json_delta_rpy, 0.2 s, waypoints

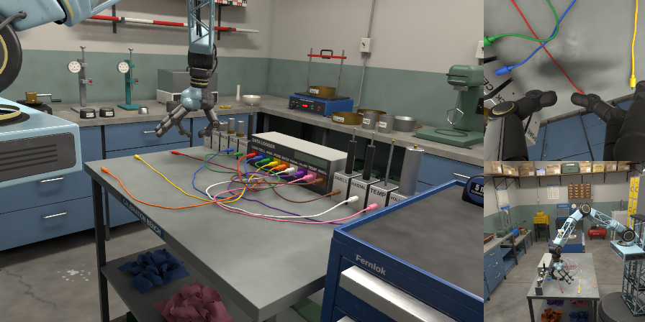R 773 262 929, -2 8 -100, -84 54 6, 23, tips 0 -25 158, 30 125 157, 0 21 160, -30 125 157. Base. Camera -106 -686 1242, 74 61 -29, 65 -76 6

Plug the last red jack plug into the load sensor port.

{"arm": {"position": {"x": -8.0, "y": 21.0, "z": 1.8}, "rotation": {"roll": -1.1, "pitch": 0.0, "yaw": 16.0}, "thumb": {"thumb_x": 0.0, "thumb_y": -0.2, "thumb_z": -0.2}, "index": {"index_x": 0.0, "index_y": -0.1, "index_z": 0.1}, "middle": {"middle_x": 0.0, "middle_y": 0.0, "middle_z": -0.4}, "ring": {"ring_x": 0.0, "ring_y": 0.3, "ring_z": 0.1}}}
